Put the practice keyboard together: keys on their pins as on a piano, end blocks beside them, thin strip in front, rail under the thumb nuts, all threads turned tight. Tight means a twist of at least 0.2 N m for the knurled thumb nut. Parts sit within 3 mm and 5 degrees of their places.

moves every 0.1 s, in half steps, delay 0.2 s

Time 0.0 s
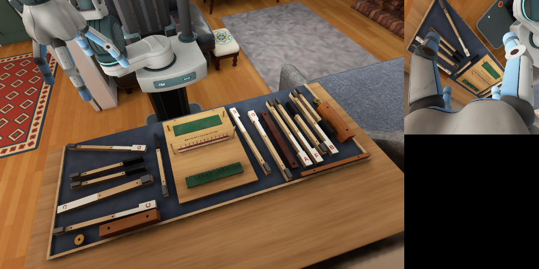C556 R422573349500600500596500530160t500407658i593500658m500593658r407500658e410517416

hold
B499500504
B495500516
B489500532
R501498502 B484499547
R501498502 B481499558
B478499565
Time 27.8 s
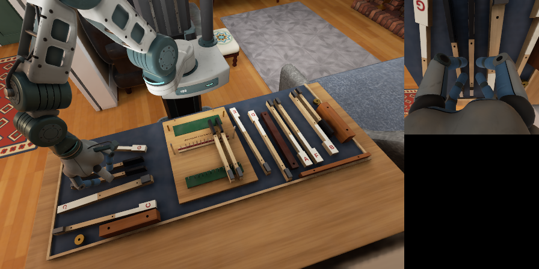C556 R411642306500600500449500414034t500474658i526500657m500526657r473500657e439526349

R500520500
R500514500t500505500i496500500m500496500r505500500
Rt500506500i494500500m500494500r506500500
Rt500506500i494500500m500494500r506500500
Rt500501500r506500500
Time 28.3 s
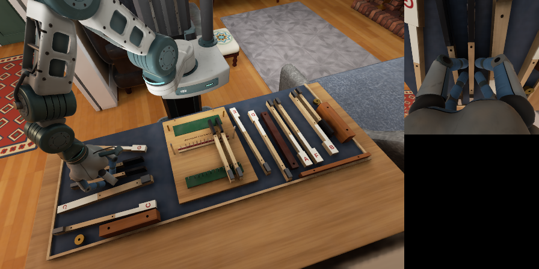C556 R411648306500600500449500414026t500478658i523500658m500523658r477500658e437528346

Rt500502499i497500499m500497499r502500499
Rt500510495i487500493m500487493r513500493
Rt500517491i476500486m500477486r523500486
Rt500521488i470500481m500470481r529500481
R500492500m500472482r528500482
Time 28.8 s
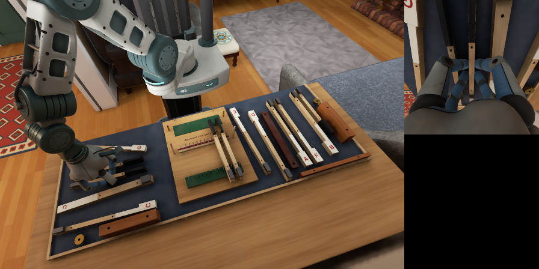C556 R411648306500600500449500414019t500481658i520500658m500520658r481500658e437528346

R500478500r527500483
R510460502500494500500
R525446505500486500500
R553442510500472500500
R580448516500458500500
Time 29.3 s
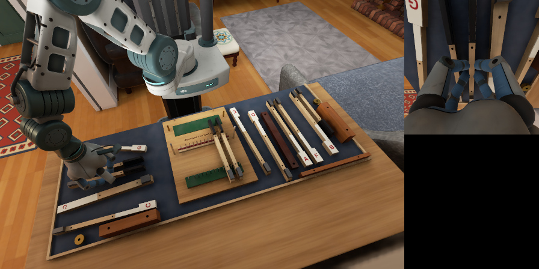C556 R411643306500600500450500413016t500483657i518500657m500518657r483500657e439526348

R599456520502448499500
R608456521502444499500
R609456523502442499500
R609456523500442500500
R612464523502442499500
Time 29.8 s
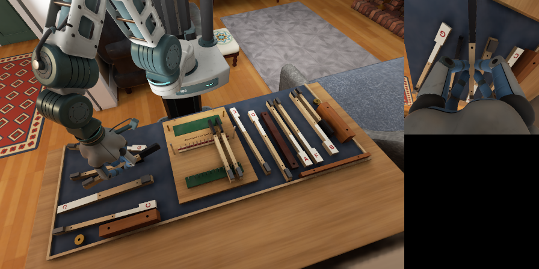C556 R432630310500600500486500401016t500483657i518500657m500518657r483500657e455519361

R615478523502440499500
R615492523502438499500
R615498523502438499500
R615500523502440499500
R615500523500440500500
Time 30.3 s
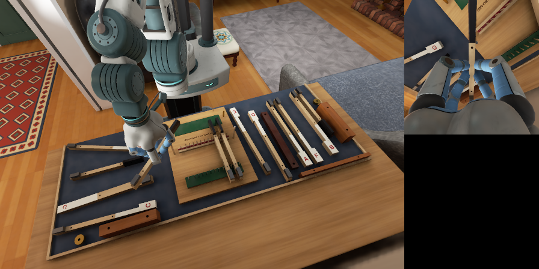C556 R461623316500600499539500408016t500483657i518500657m500518657r483500657e468516375

R608502521500444500500
R596506520500448500500
R575518514502460499500
R552536511502472499500
R529542507502484499500
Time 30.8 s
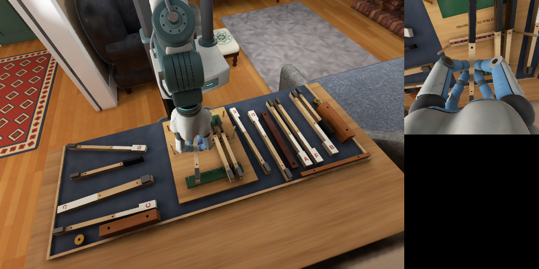C556 R489623322499600500580500440016t500483657i518500657m500518657r483500657e475516379

R511534504
R503518500
hold
hold
hold
